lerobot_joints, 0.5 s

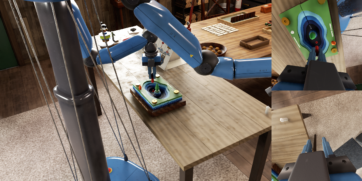R joints 62 37 58 0 -95 -35, 350 -717 123, 0 0 -100, -45 -89 0, 38. L joints -52 7 107 0 -113 -95, 320 -85 132, 0 0 -100, -55 83 0, 13. Torso joints 777. Base. Camera -643 -820 830, 63 56 -54, 63 -78 -8
{"right_j1.pos": 61.7, "right_j2.pos": 37.3, "right_j3.pos": 57.9, "right_j4.pos": 0.0, "right_j5.pos": -95.1, "right_j6.pos": -34.6, "right_grip.pos": 40, "left_j1.pos": -51.6, "left_j2.pos": 6.7, "left_j3.pos": 106.5, "left_j4.pos": -0.3, "left_j5.pos": -113.2, "left_j6.pos": -94.9, "left_grip.pos": 13, "t1.pos": 776.8, "forward.pos": 0.0, "left.pos": 0.0, "turn_left.pos": 0.0}

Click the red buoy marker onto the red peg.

{"right_j1.pos": 61.7, "right_j2.pos": 37.4, "right_j3.pos": 57.8, "right_j4.pos": 0.0, "right_j5.pos": -95.1, "right_j6.pos": -34.6, "right_grip.pos": 40, "left_j1.pos": -51.0, "left_j2.pos": 5.2, "left_j3.pos": 101.7, "left_j4.pos": -0.1, "left_j5.pos": -106.6, "left_j6.pos": -95.4, "left_grip.pos": 0, "t1.pos": 776.8, "forward.pos": 0.0, "left.pos": 0.0, "turn_left.pos": 0.0}
